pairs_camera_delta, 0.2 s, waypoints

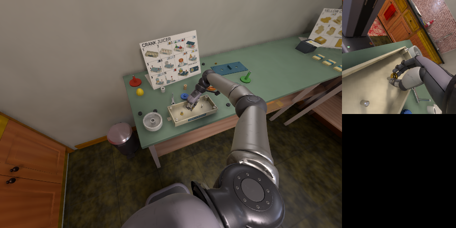R 127 -39 741, 0 58 82, -80 49 -34, 13, tips 12 24 104, 20 50 105, 5 50 105, -8 37 47. Base. Head -22 55. Camera 633, 0 -57 -82

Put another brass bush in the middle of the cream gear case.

position x=+1 y=+0 z=+1 rotation rx=+0.0 ry=+0.1 rz=+0.0 grip=+5 thumb thumb_x=+0 thumb_y=-3 thumb_z=+0 index index_x=+0 index_y=+3 index_z=+0 middle middle_x=+0 middle_y=+3 middle_z=+0 ring ring_x=+0 ring_y=+0 ring_z=+0 | base forward=+0 left=+0 turn_left=+0.0 | head pan=+0.1 tilt=-0.1
